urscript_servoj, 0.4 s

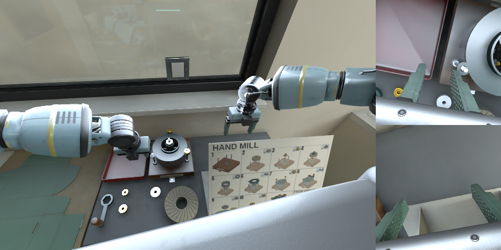R joints 113 48 -121 93 -82 69 -132, 486 -320 962, -2 -1 -100, -12 -99 1, 97. L joints 106 25 -117 103 72 -61 78, 473 99 932, 26 -3 -96, -12 -99 0, 38. Torso joints 506. Base. Head -12 45. Camera 108 -17 1434, 69 -15 -71, -21 -98 0
servoj([1.9637, 0.8395, -2.1186, 1.6204, -1.4371, 1.1964, -2.3087]) # right
rq_move(31) # right
servoj([1.8425, 0.4429, -2.0399, 1.8045, 1.2595, -1.0583, 1.3613]) # left
rq_move(167) # left
set_torso([0.506])
set_base([0.000, 0.000, 0.0000])
set_head([-0.2101, 0.7846])

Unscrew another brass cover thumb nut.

servoj([1.9603, 0.8382, -2.1193, 1.6183, -1.4366, 1.1949, -2.3096]) # right
servoj([1.8196, 0.2705, -1.9973, 1.5650, 1.1289, -0.8913, 1.1664]) # left
set_head([-0.2084, 0.7853])
